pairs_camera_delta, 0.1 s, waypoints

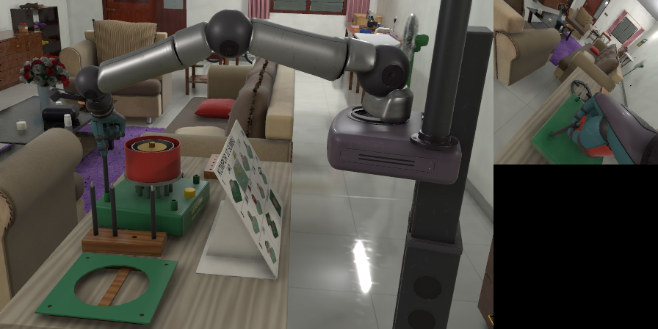R -376 -37 1366, -4 93 36, 1 -36 93, 0, tips 15 36 124, 16 57 125, 7 45 63, -10 43 56, -22 42 51. Base. Camera 666, 3 -94 -35

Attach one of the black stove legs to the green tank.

position x=+0 y=+0 z=+0 rotation rx=+0.5 ry=+0.2 rz=-0.3 grip=-1 thumb thumb_x=+0 thumb_y=-1 thumb_z=+0 index index_x=+0 index_y=+1 index_z=+0 middle middle_x=+0 middle_y=+0 middle_z=+0 ring ring_x=+0 ring_y=+0 ring_z=+0 little little_x=+1 little_y=-1 little_z=+1 | base forward=+0 left=+0 turn_left=+0.0
